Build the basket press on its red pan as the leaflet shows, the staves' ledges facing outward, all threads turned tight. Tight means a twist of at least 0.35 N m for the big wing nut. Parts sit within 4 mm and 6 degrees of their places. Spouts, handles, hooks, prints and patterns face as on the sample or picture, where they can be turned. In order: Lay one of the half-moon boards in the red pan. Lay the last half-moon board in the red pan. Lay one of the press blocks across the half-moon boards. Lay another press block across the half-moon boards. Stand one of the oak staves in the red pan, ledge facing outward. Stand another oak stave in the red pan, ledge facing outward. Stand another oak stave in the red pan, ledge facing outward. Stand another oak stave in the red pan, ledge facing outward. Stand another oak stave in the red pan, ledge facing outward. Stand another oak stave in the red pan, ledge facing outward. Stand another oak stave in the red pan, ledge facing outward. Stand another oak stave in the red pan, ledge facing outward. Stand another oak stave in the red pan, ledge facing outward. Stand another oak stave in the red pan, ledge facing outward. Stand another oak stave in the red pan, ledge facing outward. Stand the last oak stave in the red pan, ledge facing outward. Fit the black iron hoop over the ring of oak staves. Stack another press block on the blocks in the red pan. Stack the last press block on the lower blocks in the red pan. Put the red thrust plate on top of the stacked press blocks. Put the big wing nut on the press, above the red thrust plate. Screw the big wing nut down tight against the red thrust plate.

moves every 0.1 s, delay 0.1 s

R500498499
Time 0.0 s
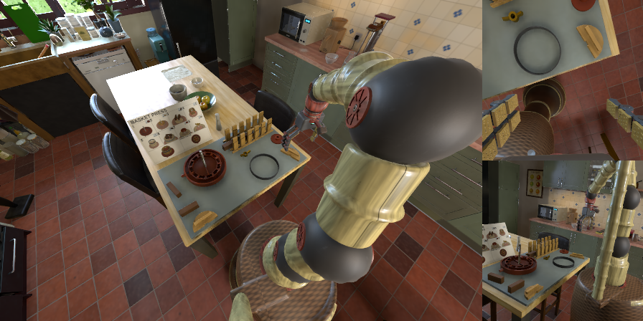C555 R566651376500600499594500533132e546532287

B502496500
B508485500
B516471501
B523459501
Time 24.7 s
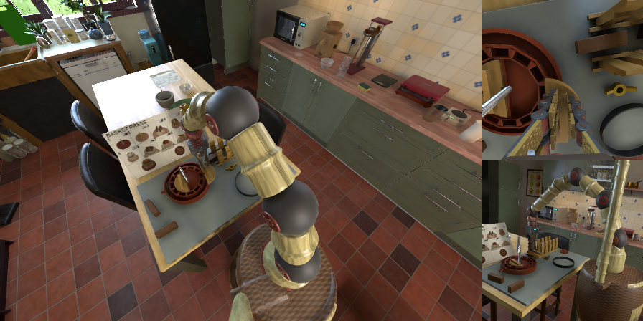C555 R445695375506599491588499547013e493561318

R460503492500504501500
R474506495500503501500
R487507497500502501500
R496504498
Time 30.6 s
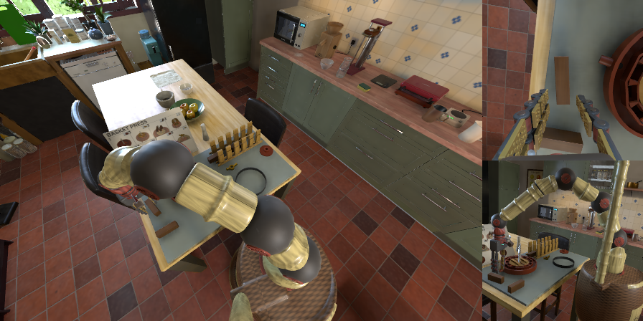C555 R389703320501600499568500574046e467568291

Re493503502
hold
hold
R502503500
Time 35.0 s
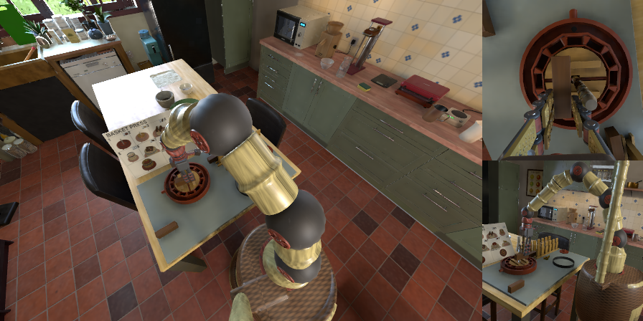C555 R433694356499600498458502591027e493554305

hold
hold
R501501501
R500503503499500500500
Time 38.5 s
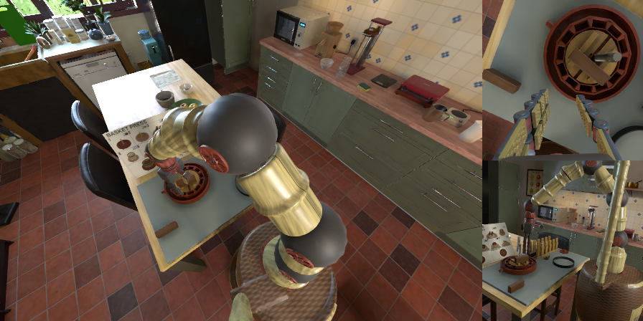C555 R431681333499600499551501586046e499544289

R494509473499533500500
R493509474500532500500
R492509475500532500500
R491509475499533500500
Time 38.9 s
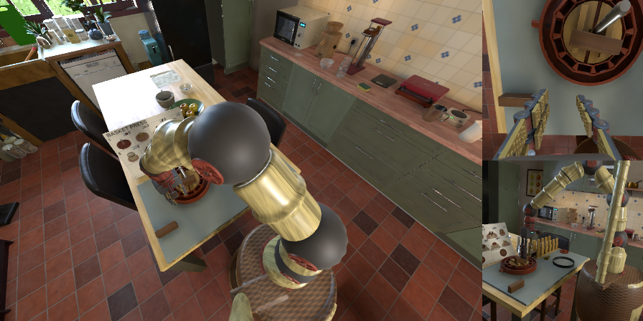C555 R428686323500600500584500553046e496545286

R490509476499533500500
R489509476499532500500
R487509476499532501500
R486509477499533501500
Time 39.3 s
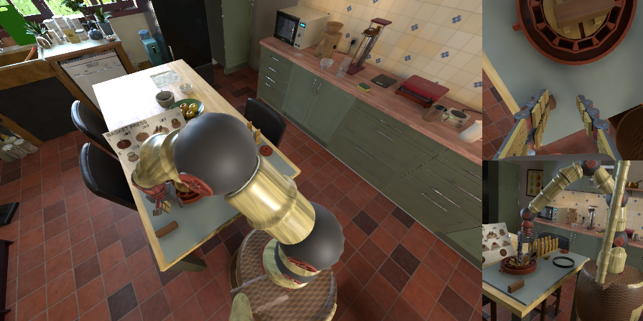C555 R423690313501600500600499509046e492547283

R485509478499533500500
R484510478499532500500
R483510478500532500500
R482510479500532501500
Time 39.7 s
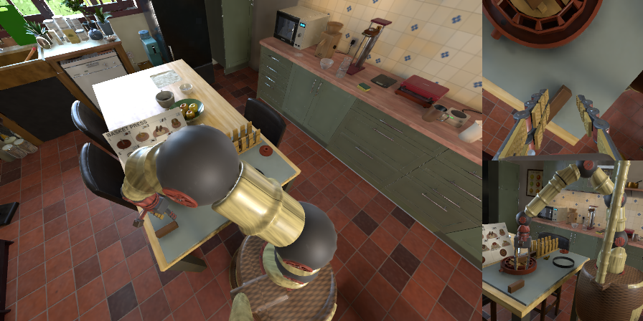C555 R416695304501600500593499463046e485551280

R481510479499532501500
R483510481499530501500
R484510484500527500500
R488510488500520500500
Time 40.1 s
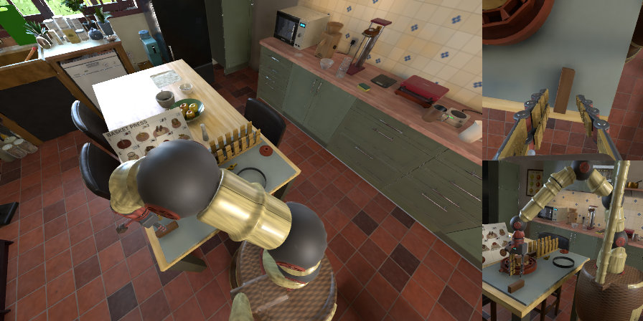C555 R408700296501600500568499427046e479555278

R493509493499511501500
R498507496499505501500
hold
hold
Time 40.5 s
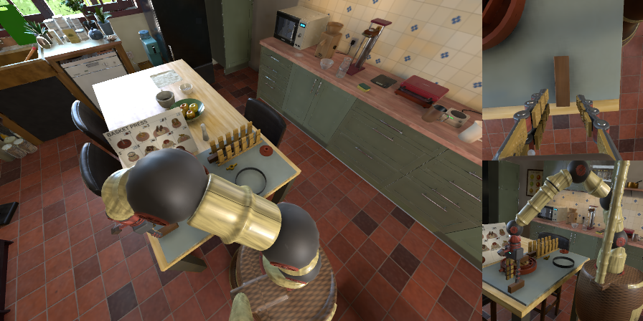C555 R406704294501600499556499417046e476558278

hold
hold
R501504500
R502510500
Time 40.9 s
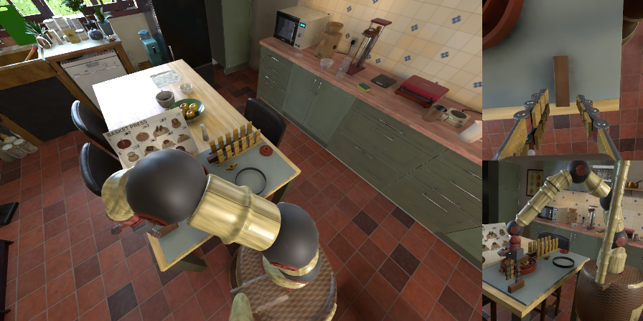C555 R405704294501600499556499417046e475558278

R502517500
R501520500501500501487
R502517500
R502511499
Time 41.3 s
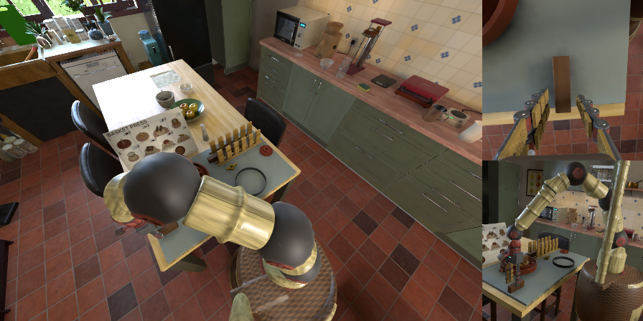C555 R405712294500600500556499417046e472562279

R502504499
hold
hold
R502498499500500500463
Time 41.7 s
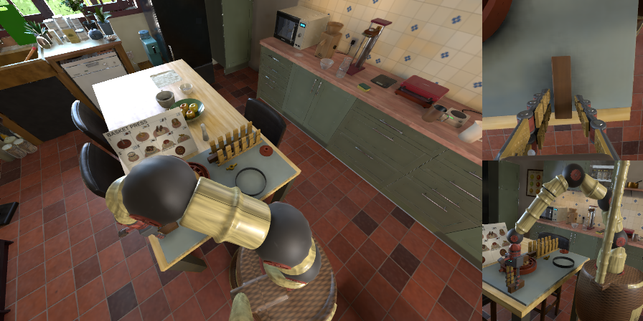C555 R406714294500600500556500417033e471563279

hold
hold
hold
hold
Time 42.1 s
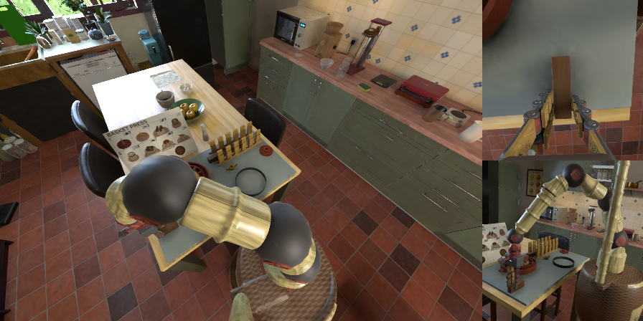C555 R406714294500600500556500417027e471563279

hold
hold
hold
R501491500
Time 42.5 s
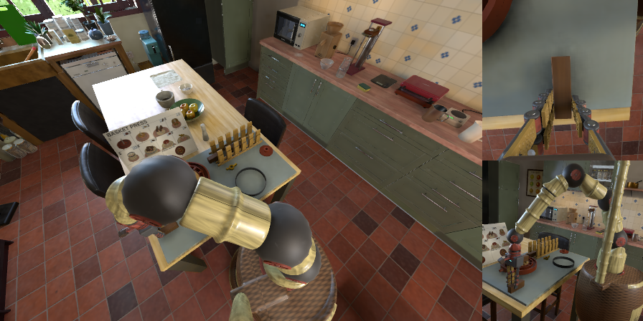C555 R406714294500600500556500417027e471563279

R501481501
R501466504
R503455507
R503448515500501500500
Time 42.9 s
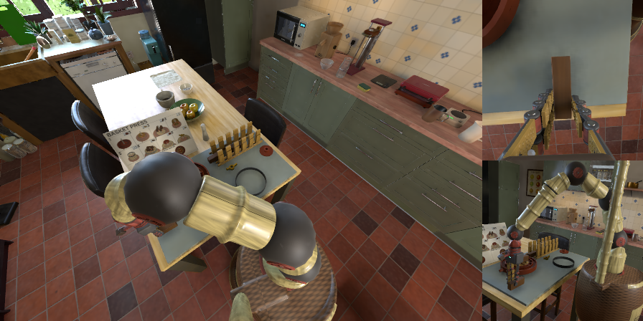C555 R406705295500600500556500417027e478556278

R505448523
R506452531500502499500
R506456536500503499500
R507461541500503499500
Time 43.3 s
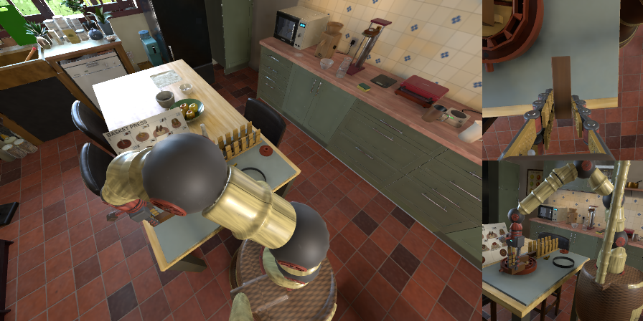C555 R407685305500600499554499416027e486549281

R507464545501503500500
R508468548501503500500
R509471549501503500500
R509475550501503499500
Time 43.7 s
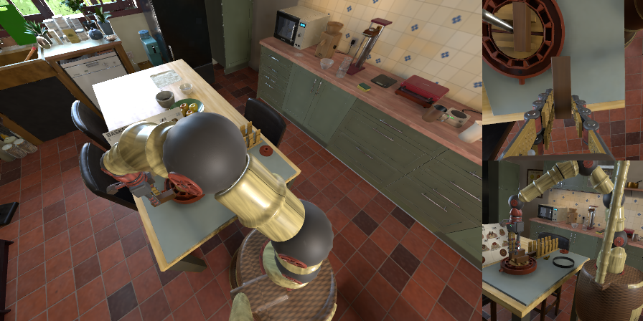C555 R409672324500600499550499413027e492546287

R509476551501503499500
R509479551501503499500
R509482552501503500500
R510491552501504500500
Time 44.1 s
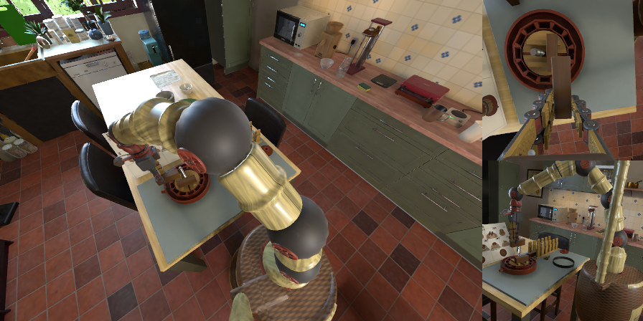C555 R412663345501600499546499411027e492547295

R509501549501503500500
R508520539501503500500
R505536526
R503548511
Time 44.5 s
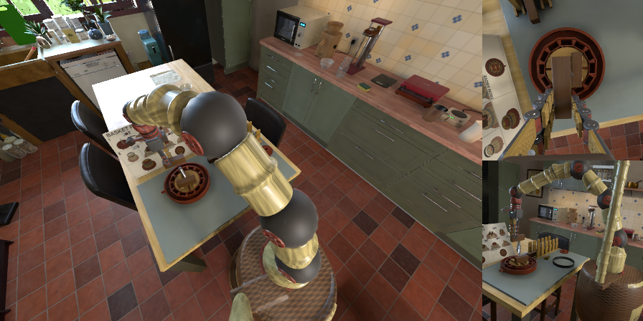C555 R415667364501600499542499409027e489554305

R502551502
R502548497
R502540497
R501528498
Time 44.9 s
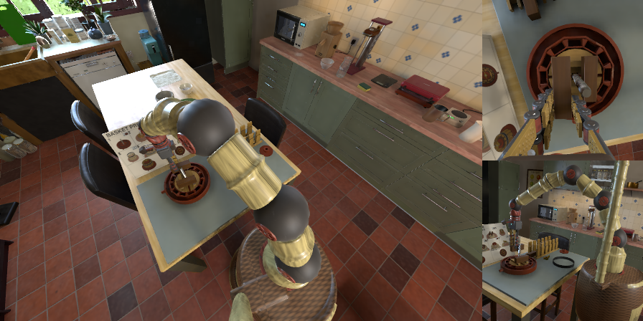C555 R416688366501600500542499409027e484561309

R502518499
R501507499
hold
hold
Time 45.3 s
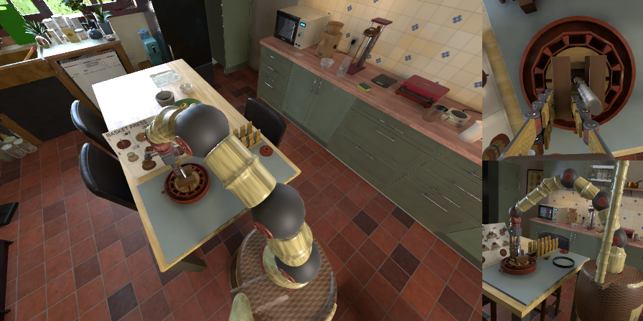C555 R416695365501600500542500409027e482564310

hold
hold
hold
R503500498
R503503496
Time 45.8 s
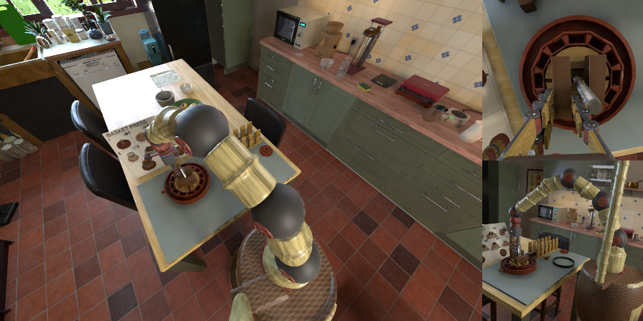C555 R415695365501600500542500409027e482564311

R503506496500501500500
R502506497
R502507498
R502506499
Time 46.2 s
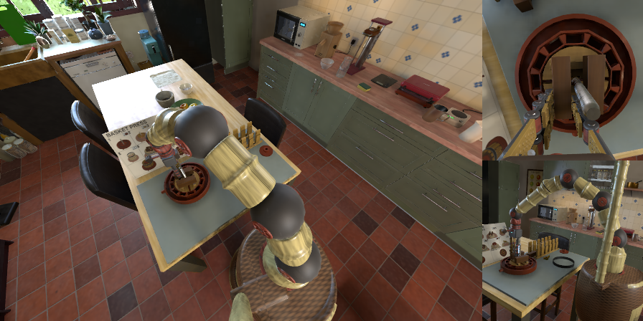C555 R416698364501600500541500409027e481565311

Re494502505
hold
hold
hold
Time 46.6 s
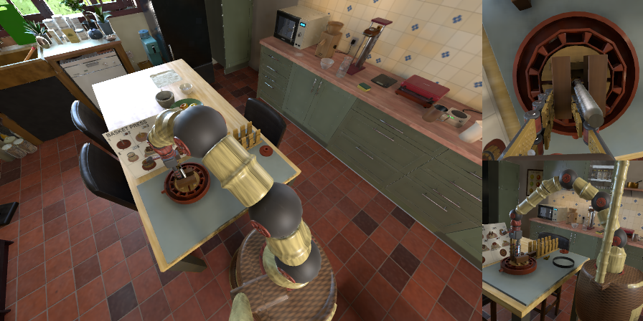C555 R416699364501600500541500409027e481565311

R501499499500500500510
hold
hold
hold
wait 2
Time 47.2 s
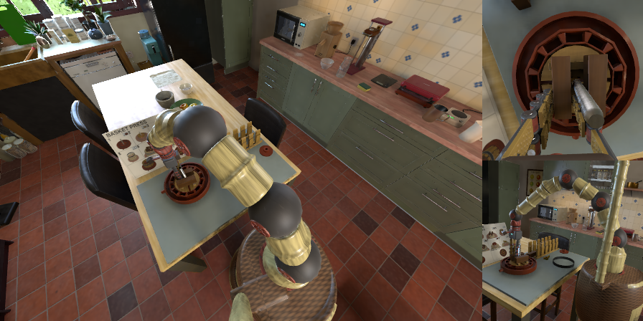C555 R416700364501600500541500409037e481565311

R502493500
R502486500
R502474500
R502462499
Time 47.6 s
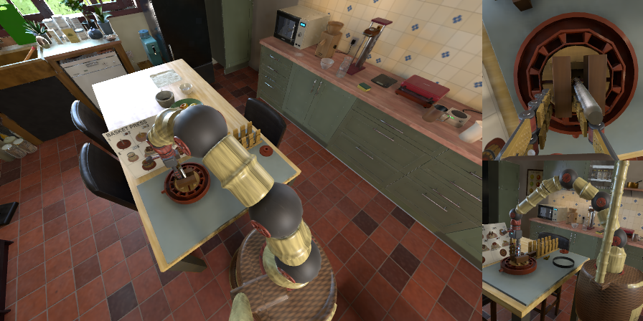C555 R416696364501600500541500409037e483562310

R503451500500500500493
R505445502500499500500
R514450508
R525461516500498500500
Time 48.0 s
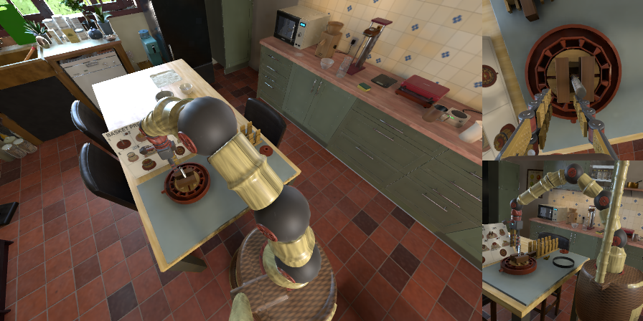C555 R417677365500600500542500409037e489554306

R538475524500496500500
R545490528499495499500
R547502529500495499500
R546509529500495499500
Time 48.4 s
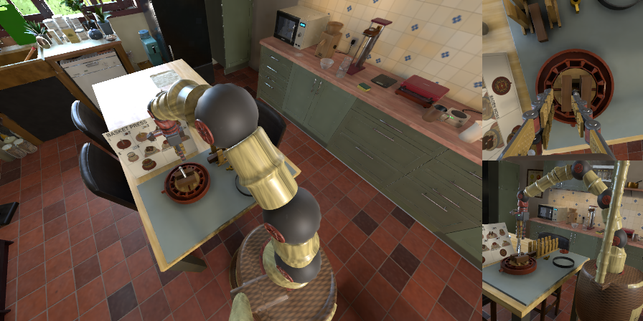C555 R432669376500600499547499411030e498550309

R545512528500495500500
R545514527500496500500
R546514528501496500500
R546515528501495499500
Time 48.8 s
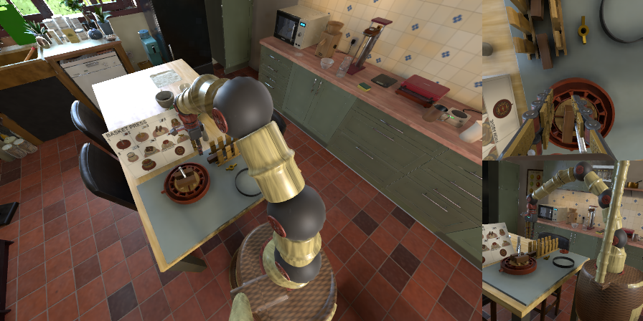C555 R450675388500600499552499415030e505552315

R542515525501496499500
R536514522500497499500
R526512515500497500500
R515512508
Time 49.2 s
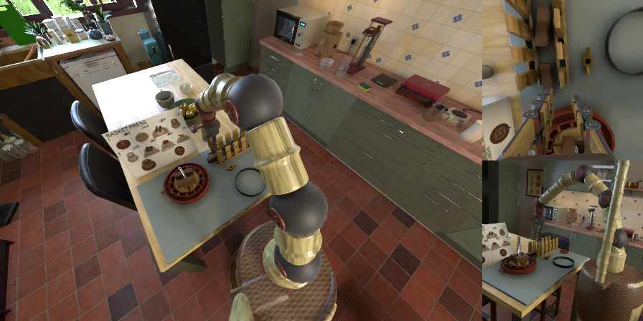C555 R466681398500600498557499418030e509555321

R507508503
R503502500501500499500
hold
hold
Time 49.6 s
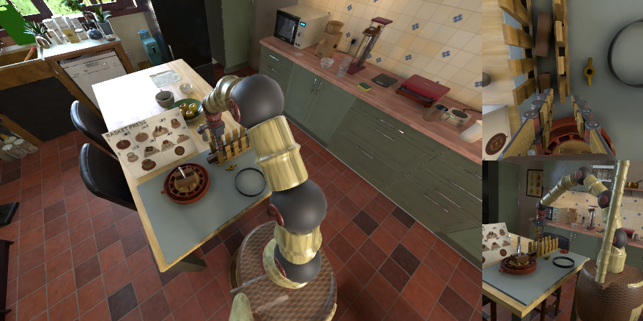C555 R468685399500600499558499419030e509555322

hold
R501505499
R501512499500499500500
R501521499
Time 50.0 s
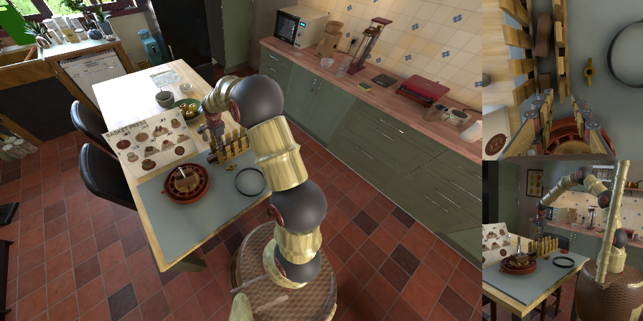C555 R468686399501600499558499419030e508557324

R501524500500499500485
R502521499
R501513499
R502506498
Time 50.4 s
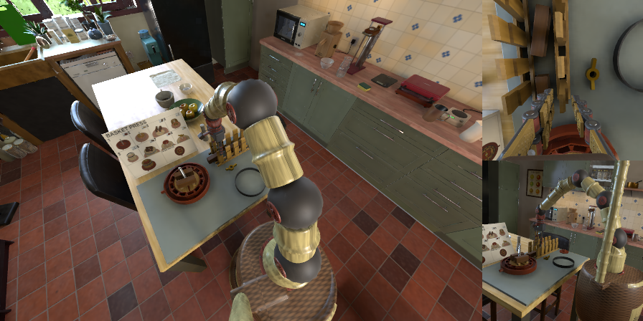C555 R468695399501600499559498419029e507561326

hold
hold
R501498500500500501485
hold
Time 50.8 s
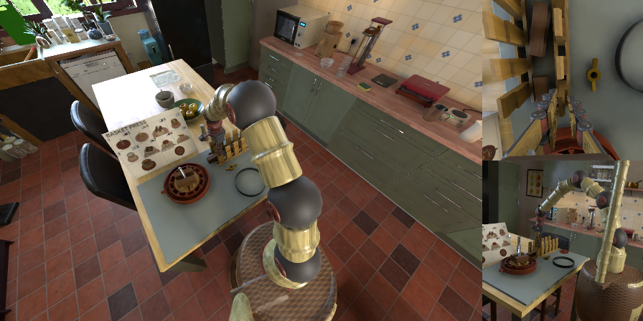C555 R468697399501600499559499419014e506561327

hold
hold
hold
hold
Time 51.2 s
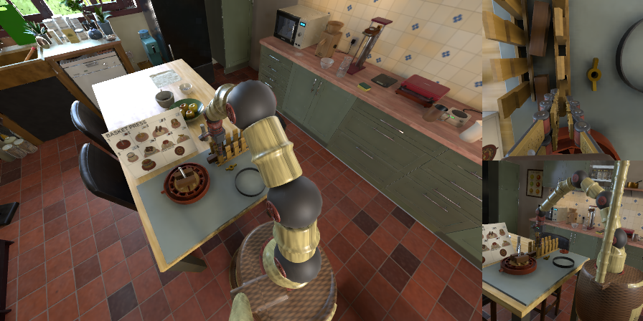C555 R468697399500600499559499419009e507561327

hold
hold
R501490499
R501481499501499500500
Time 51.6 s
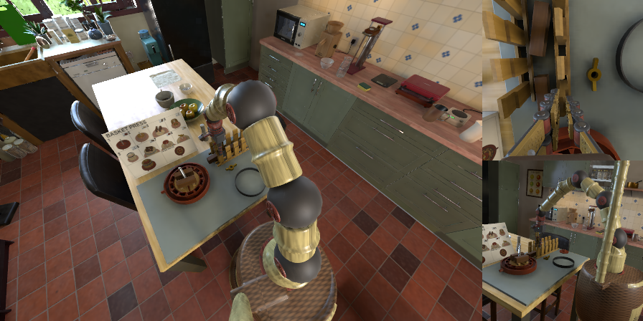C555 R468697399500600499559499419009e507560327

R498472498501495500500
R495470496500489500500
R489473494500480500500
R484479492499472500500
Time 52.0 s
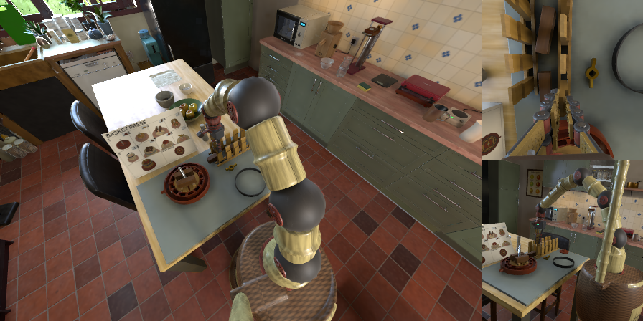C555 R466686399500600500568500426009e508556322

R481485491499468500500
R480488491500467500500
R481491490500467500500
R481492489500467500500
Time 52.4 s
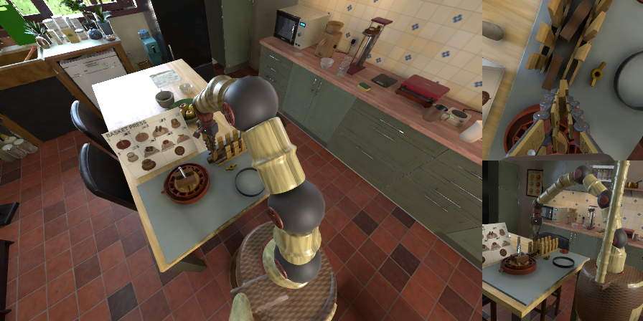C555 R458681395501600499593499464009e505555319

R481493489499466501500
R481494490500466501500
R481495491500466501500
R481495491500467500500
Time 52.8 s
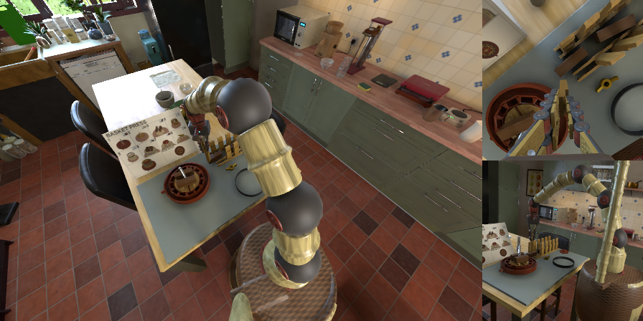C555 R449679391501600499599499512009e501555317

R481495490500467500500
R481495490500466500500
R481495489500466501500
R481495490500466501500
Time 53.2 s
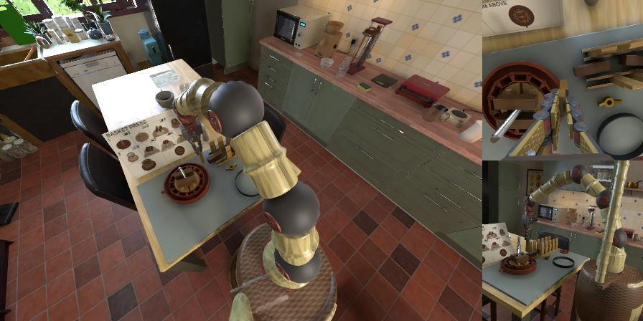C555 R441678387501600499582499557009e498555316

R481495490500467500500
R481495490500467500500
R481495490500466500500
R481495490500466501500
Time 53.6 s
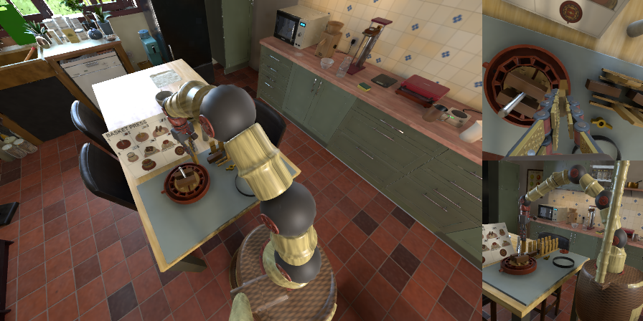C555 R432676383501600499546500589009e494556314

R481495490500466501500
R481495490500466501500
R481495490500466500500
R481495490500467500500
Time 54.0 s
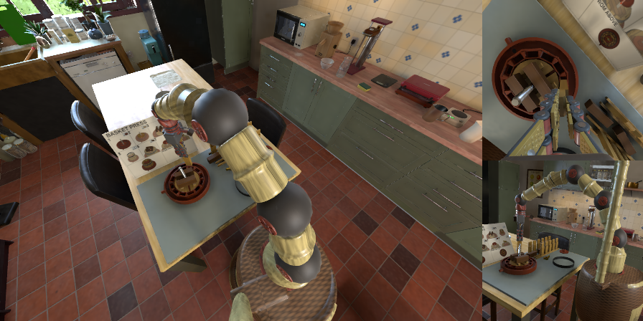C555 R424675380501600499498501600009e490558313

R481497490500467500500
R481498490500466501500
R481500490500466501500
R482502490500467501500
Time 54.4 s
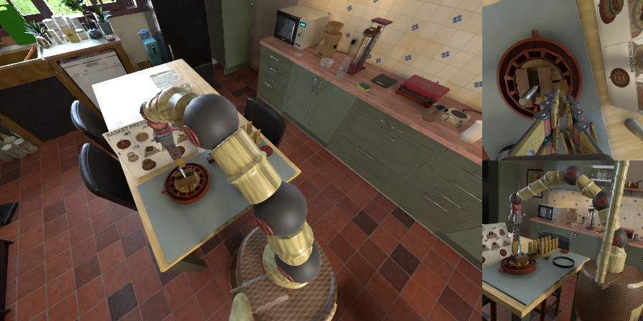C555 R416675376501600500451501587009e486560312

R484506491501471500500
R487509493501476500500
R492511495500484501500
R496510497500492501500
